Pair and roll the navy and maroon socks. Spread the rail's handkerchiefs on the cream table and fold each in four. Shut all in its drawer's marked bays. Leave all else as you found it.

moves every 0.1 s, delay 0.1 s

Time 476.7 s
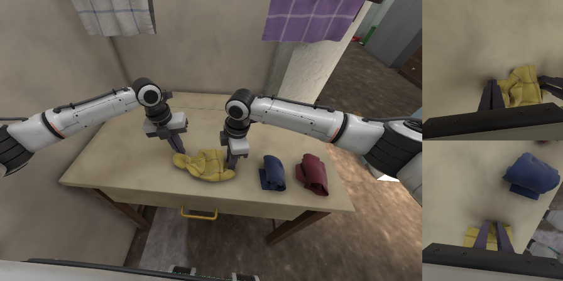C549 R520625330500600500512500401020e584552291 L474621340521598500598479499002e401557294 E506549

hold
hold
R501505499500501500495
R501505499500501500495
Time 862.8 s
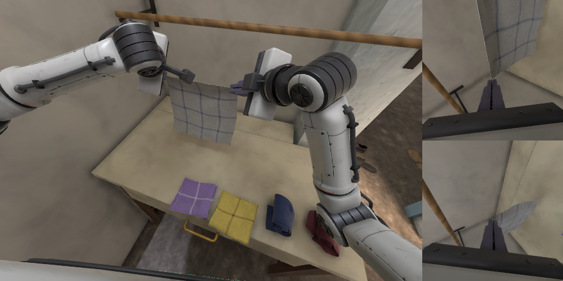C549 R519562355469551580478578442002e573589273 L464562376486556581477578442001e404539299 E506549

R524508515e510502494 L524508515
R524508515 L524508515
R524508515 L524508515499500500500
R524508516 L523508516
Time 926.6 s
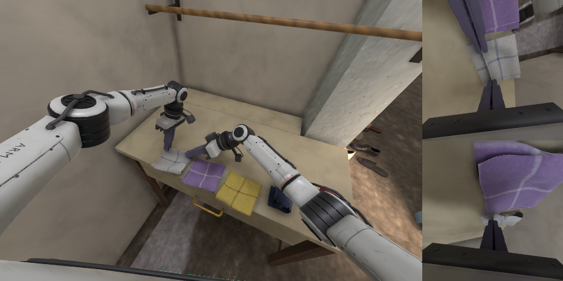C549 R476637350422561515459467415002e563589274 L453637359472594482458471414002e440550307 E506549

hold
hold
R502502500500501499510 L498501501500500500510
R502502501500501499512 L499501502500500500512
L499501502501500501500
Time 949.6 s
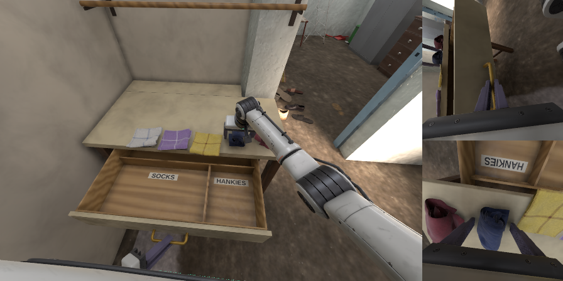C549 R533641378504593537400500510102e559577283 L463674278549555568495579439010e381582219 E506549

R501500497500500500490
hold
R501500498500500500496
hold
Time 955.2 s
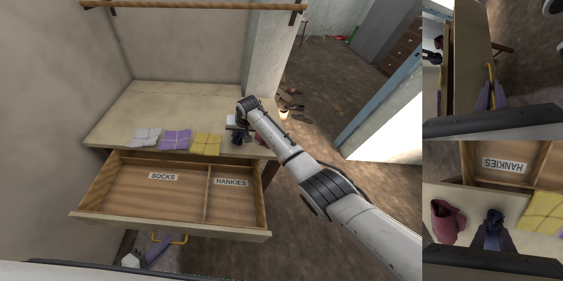C549 R534637376504593538401500511028e561579282 L463674278549555568495579439010e381582219 E506549

R496480493e506498501
R495481490
R495483489
R495486490
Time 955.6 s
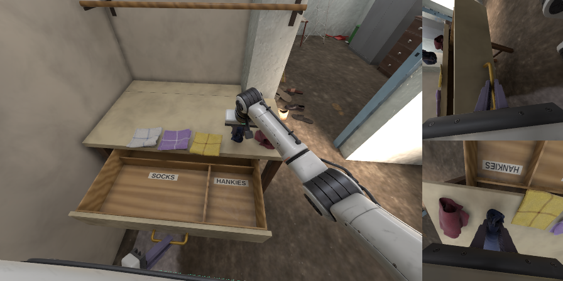C549 R532629373504592538401500511028e564579282 L463675278549555568495579439010e381582219 E506549

R497491494
hold
hold
hold
hold
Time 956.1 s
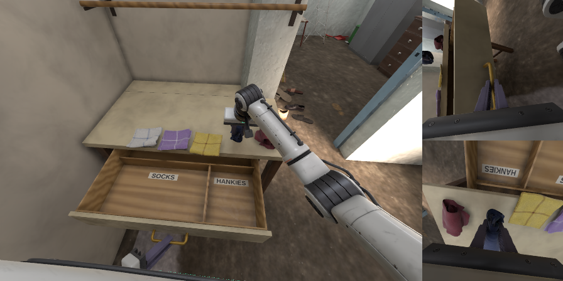C549 R531625371505593538401501511028e564579281 L463675278549555568495579439010e381582219 E506549

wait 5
R499498498500499500500
R495498495500496500500
R490499491500493500500
R487499488500491500500
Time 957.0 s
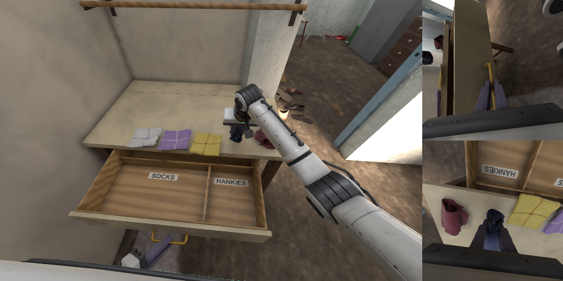C549 R529625369503593538400500506028e564580281 L463675278549555568495579439010e381582219 E506549

R486499487500490500500
R484499485500489500500
R483499484500488500500
R481499483500487500500
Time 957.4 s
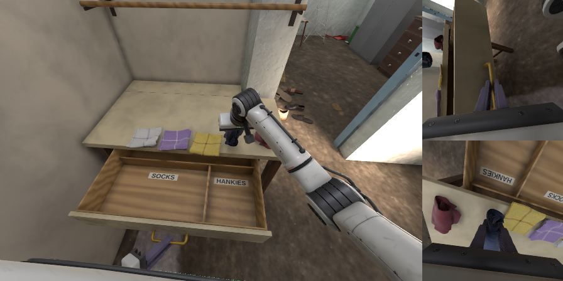C549 R523625364497593538400500490028e566583279 L463675278549555568495579439010e381582219 E506549

R480499482500486500500
R479499481499485500500
R478499480499485500500
R477499479500485501500
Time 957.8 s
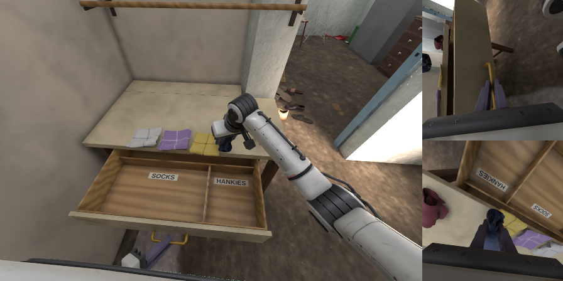C549 R514625356489593536405500469028e567585276 L463675278549555568495579439010e381582219 E506549

R476500478500484501500
R475501477500483500500
R473503477500483500500
R472505476500483500500
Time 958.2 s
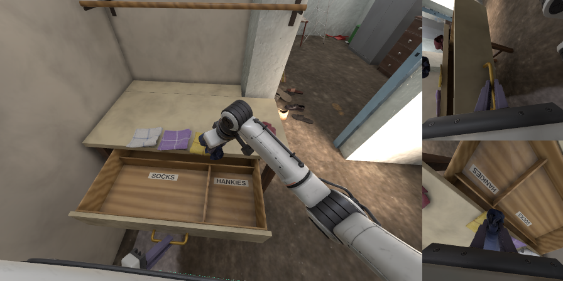C549 R503625346480593532416500446028e566588274 L463675278549555568495579439010e381582219 E506549

R471508475500482500500
R471510474500482500500
R471511474499482500500
R472513474500482500500
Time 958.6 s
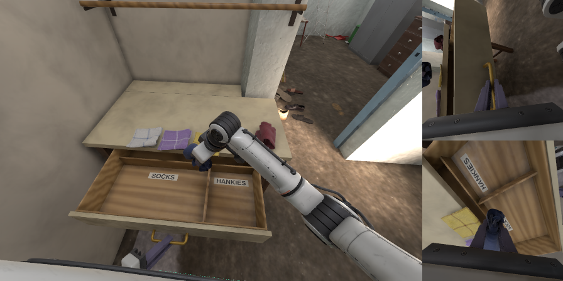C549 R490629335472593525433500426028e564590273 L463675278549555568495579439010e381582219 E506549

R473515474500482500500
R475516475500482500500
R476517476500482501500
R478521476500483501500
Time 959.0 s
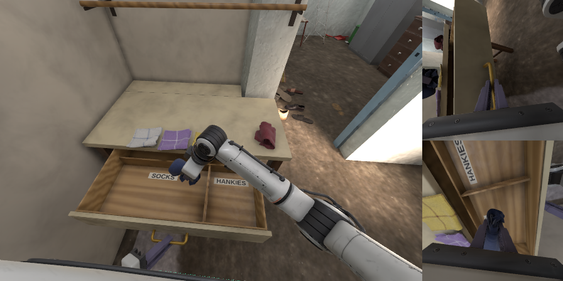C549 R479636325467593517456500410028e561591271 L463675278549555568495579439010e381582219 E506549

R479525476500484500500
R481528477500485500500
R484530480500486500500
R489531486500488500500
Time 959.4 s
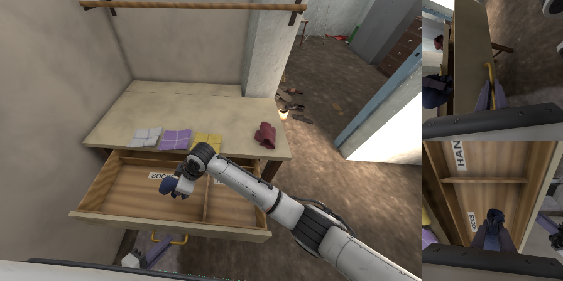C549 R470648315463593508479500402028e557593268 L463675278549555568495579439010e381582219 E506549

R492530491500491500500
R495530495
R497529497
R498527498
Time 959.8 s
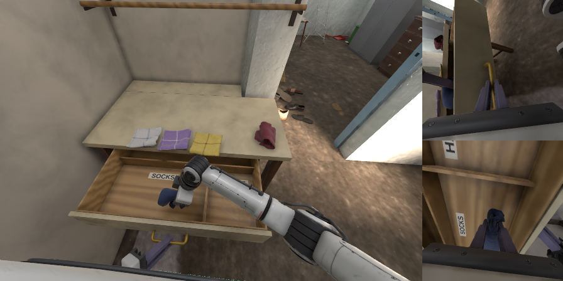C549 R466662311463593503490500401028e553595266 L463675278549555568495579439010e381582219 E506549

R499523499
R500517500
R499512500
R499508499
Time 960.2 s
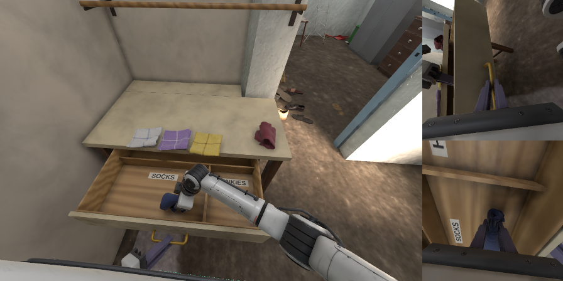C549 R466671311463593503490500401028e551596264 L463675278549555568495579439010e381582219 E506549

R500506499
R501504500
R500502500
hold
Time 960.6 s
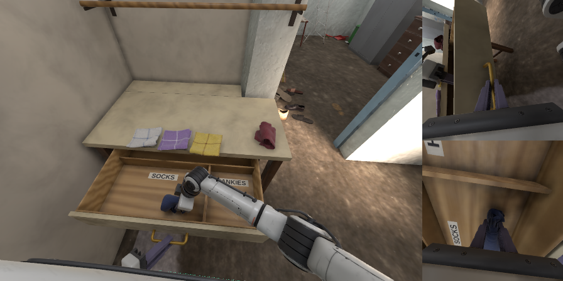C549 R466674311463593504490500401028e550596264 L463675278549555568495579439010e381582219 E506549

R500500500
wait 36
R500500500500500500508
hold
hold
hold
